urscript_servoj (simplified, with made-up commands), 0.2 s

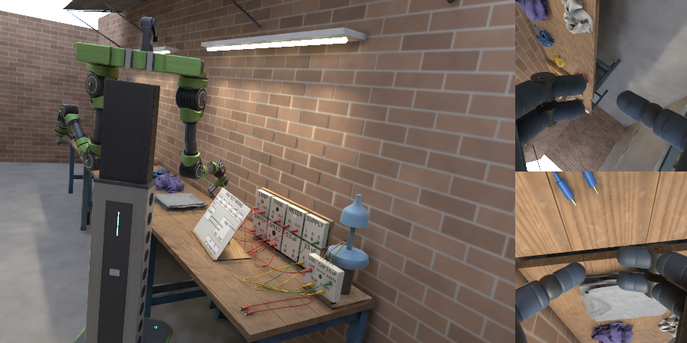R joints 15 7 85 -16 -53 -128, 584 -339 150, 23 21 -95, -57 82 4, 24, tips 0 -21 129, 12 21 130, -12 20 130. L joints 59 -4 139 1 -104 -91, 362 505 418, 75 -1 -66, -47 69 -55, 24, tips 0 21 130, 12 -20 131, -12 -20 130. Torso joints 822. Base. Camera -1825 -616 808, 98 1 -19, 4 -99 13
right: servoj([0.2570, 0.1152, 1.4773, -0.2711, -0.9169, -2.2285])
right: rq_move(206)
right: set_thumb([0.000, -0.021, 0.129])
right: set_index([0.012, 0.021, 0.130])
right: set_middle([-0.012, 0.020, 0.130])
left: servoj([1.0243, -0.0731, 2.4338, 0.0099, -1.8217, -1.5809])
left: rq_move(206)
left: set_thumb([0.000, 0.021, 0.130])
left: set_index([0.012, -0.020, 0.131])
left: set_middle([-0.012, -0.020, 0.130])
set_torso([0.822])
set_base([0.000, 0.000, 0.0000])

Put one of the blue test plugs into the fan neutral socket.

right: servoj([0.2983, 0.1429, 1.2727, -0.1841, -0.6681, -2.5540])
right: set_index([0.012, 0.020, 0.131])
left: rq_move(205)
left: set_thumb([0.000, 0.021, 0.129])
